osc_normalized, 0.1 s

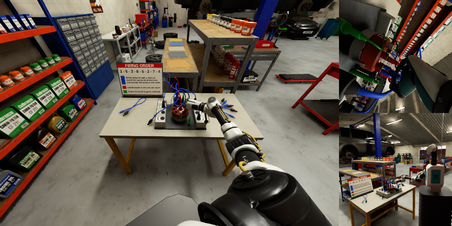R 621 -525 183, 92 -33 -21, 34 94 0, 3, tips 20 34 106, 18 58 108, 6 45 63, -10 43 56, -22 42 51. Base. Head -30 42. Camera 64 -48 725, 64 -37 -67, -50 -87 0

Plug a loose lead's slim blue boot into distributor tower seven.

[0.000, 0.000, 0.000, 0.000, 0.000, 0.000, 1.00, 0.000, 0.000, 0.000, 0.000, 0.000, 0.000, 0.000, 0.000, 0.000, 0.000, 0.000, 0.000, 0.000, 0.000, 0.000, 0.000, 0.000, 0.000, 0.000, 0.000]
